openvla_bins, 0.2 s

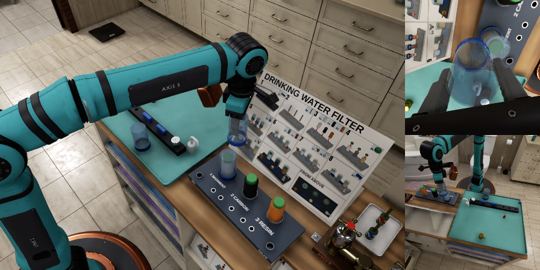R 103 -33 858, 3 67 75, -38 70 -61, 55. Camera 844, -3 -67 -74

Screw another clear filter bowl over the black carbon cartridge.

138 150 104 127 110 107 105
